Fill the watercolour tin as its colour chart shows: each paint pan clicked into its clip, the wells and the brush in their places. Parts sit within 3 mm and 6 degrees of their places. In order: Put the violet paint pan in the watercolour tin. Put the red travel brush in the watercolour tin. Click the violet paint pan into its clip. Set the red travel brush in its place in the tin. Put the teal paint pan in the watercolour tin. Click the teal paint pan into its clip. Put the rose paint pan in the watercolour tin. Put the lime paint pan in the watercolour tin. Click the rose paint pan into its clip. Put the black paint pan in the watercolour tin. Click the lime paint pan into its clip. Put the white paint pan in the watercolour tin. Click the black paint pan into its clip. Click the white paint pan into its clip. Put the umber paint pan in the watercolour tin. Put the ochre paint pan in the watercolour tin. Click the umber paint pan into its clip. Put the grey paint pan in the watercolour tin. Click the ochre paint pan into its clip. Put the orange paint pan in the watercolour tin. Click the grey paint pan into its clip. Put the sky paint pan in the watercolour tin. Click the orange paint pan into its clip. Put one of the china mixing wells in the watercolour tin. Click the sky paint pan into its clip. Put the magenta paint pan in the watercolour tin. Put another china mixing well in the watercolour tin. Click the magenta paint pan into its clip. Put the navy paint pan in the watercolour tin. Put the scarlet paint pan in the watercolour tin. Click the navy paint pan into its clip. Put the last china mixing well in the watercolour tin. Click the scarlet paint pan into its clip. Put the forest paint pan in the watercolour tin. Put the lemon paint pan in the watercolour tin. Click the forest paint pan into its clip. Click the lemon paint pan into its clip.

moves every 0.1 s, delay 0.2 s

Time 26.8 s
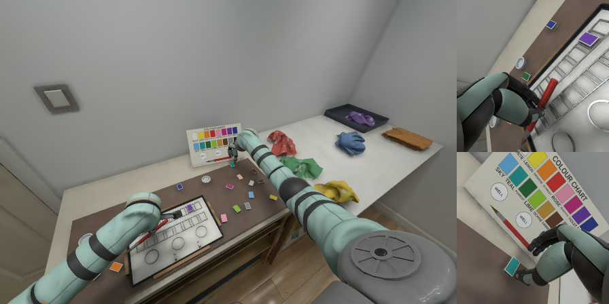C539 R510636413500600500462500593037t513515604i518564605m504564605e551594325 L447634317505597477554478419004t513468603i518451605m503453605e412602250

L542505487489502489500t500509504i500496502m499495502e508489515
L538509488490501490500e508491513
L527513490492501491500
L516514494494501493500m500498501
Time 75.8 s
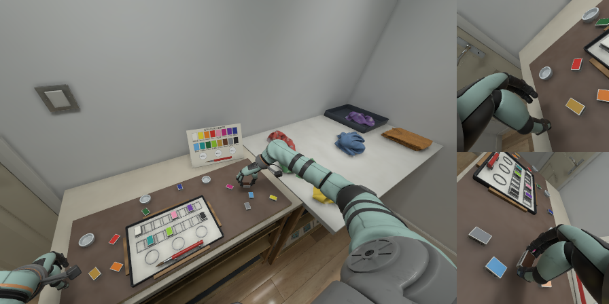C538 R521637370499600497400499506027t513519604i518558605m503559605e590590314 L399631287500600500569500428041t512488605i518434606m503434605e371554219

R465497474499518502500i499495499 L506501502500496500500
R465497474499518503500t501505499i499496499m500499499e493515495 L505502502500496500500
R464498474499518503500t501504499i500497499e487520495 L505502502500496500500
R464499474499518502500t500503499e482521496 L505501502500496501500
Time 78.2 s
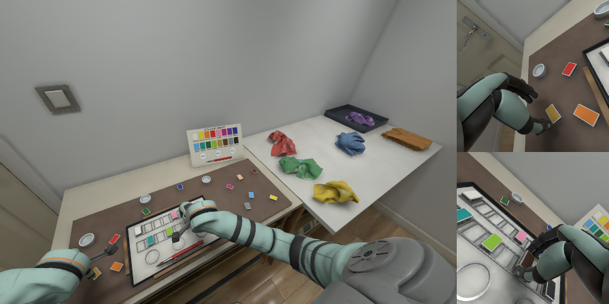C538 R466642332485599501451491587027t513519605i518559605m504559605e555621297 L406636292500600500584500446041t512488605i518434606m503434605e376562233

hold
R501502500 L501502500
R502507500500499501500 L501509501
R503507499t500507499 L501514501500500501500
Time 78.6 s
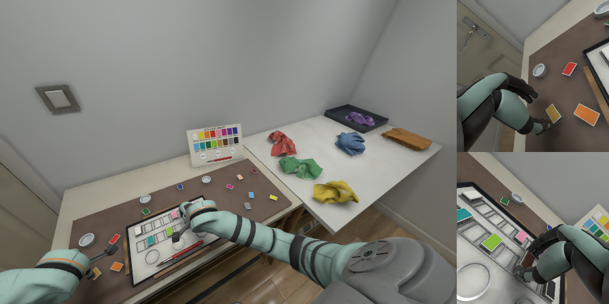C538 R466643332485599501451491587027t513519604i518559606m504559605e555621297 L407636292500600500584500446041t512488605i518434606m503434605e376562234

R505503498t500506499i500495499 L502514500
R504501498499500498500 L501512500e503507504
R501500499499500492500t500506499i500496499 L501511500e503505504
R499500500499500489500t500505499m500498499 L501509500
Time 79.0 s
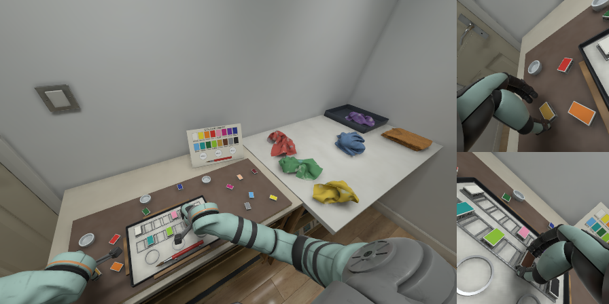C538 R467645331485599501450492586027t513519604i518559606m504559605e557621296 L407643292499600500584500446041t512488605i518434606m503434605e377566235

R498500500499500490500t499504499 L501506499
R499500499500500494500 L501503499
Rt500507499i500494499
R501499499500500499500t500510498i499493498m500497499
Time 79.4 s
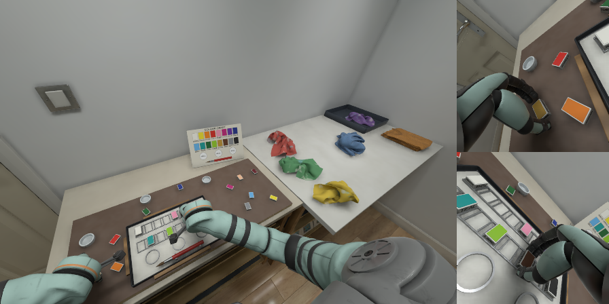C538 R467646332499600500450500586028t513519604i518559605m504559605e550621297 L407647292500600500584500446041t512488605i518434606m503434605e378568236

Rt500511498i499492498
Rm500496499
Rt500505499i500496499m500498499 L501499500t500494500i500506500m500505500
R502500500t501500500i501500500m500500501 L501500500
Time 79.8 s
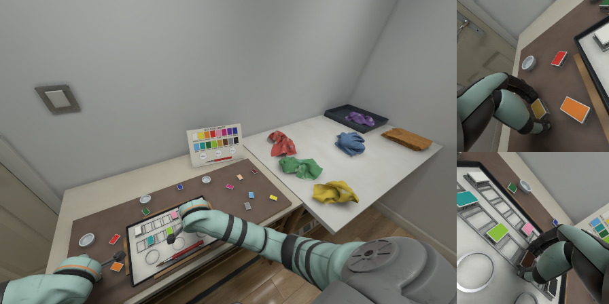C538 R466646332500600500450500586027t513520604i518559605m504559605e550621297 L407647292500600500584500446041t512488605i518434606m503434605e378568235

Rt500499500i500501500m500501500 L501501499t500494500i500506500m500505500
Rt500498500i500502500m500502500 Lt500498500i500502500m500501500
R501499499t500498500i500502500m500503500 Lt501492498i500506498m500503499
R501498499t500497500i500503500m500503500 Lt501484496i499511497m500505499
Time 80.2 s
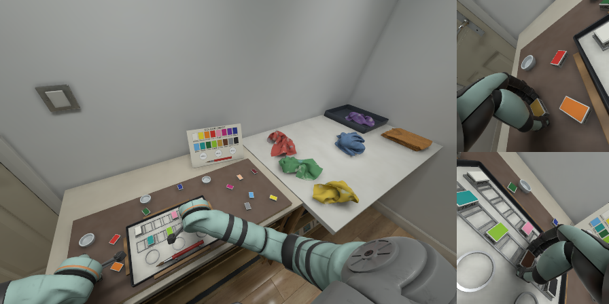C538 R467647332500600499450500586030t514518604i518560605m504561605e550621297 L407648292500600500584500446030t512482605i518440606m503439605e378569236

R500493499i500503500 Lt502478493i499515496m500507498
R500486499i500503500 Lt502480494
R498485504504501502500t499499500m500501500 Lt502481495
R493491513510501505500 Lt502484496i500513497
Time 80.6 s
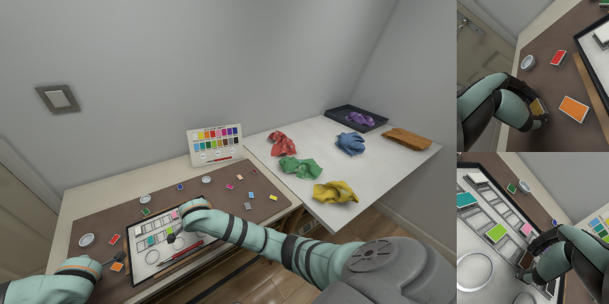C538 R467644332500600499450500586036t513515604i518564605m504563605e549621297 L407648292500600500584500446026t513479604i517441605m503440605e378569235

R492500514511500506500 Lt501486497i500511498m500505499
R497509507i500499500 Lt501488497i500509498m500503499
R500511501 Lt501491498i500507498m500502499
Lt501493499i500505499m500501500
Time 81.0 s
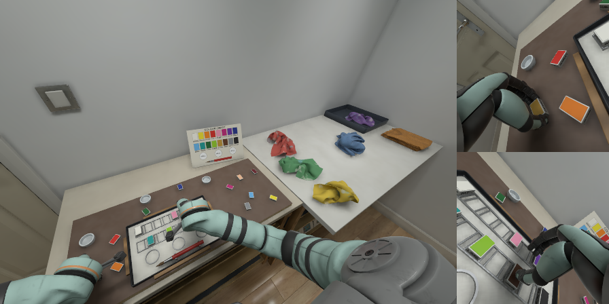C538 R463643337493599511451487586037t513514604i518565605m504564605e550620299 L407648292500600500584500446027t512480604i518442606m503441605e378569236

R501503501e502499503 L503493503t501495499i500504499
R501493502t500497501e500499504 L509483508500502500500
R509484504501502500500e504500501 L519478514501505500500
R525480505500504500500e513500499 L531478519502508500500
